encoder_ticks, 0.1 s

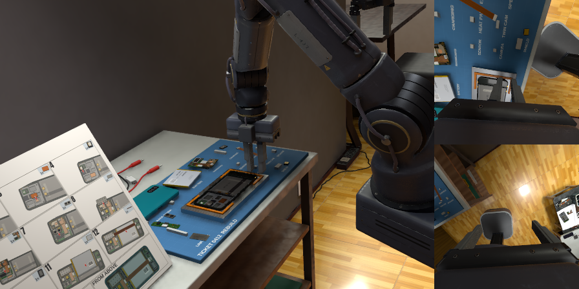R joints -15 16 1 92 -20 78 21, 439 -182 265, 0 0 -100, 0 -100 0, 110. L joints 18 29 15 116 -42 43 -34, 403 252 51, 0 0 -100, -88 -47 0, 18. Torso joints 513. Base. Camera -434 877 557, 78 -49 -39, -57 -82 -10
1880,2234,2055,3100,1820,2930,2284,110,2254,2375,2215,3366,1568,2532,1658,18,513,0,0,2048

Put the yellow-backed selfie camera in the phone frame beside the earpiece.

1881,2234,2055,3100,1820,2930,2284,110,2165,2416,2215,3351,1564,2541,1768,18,513,0,0,2048
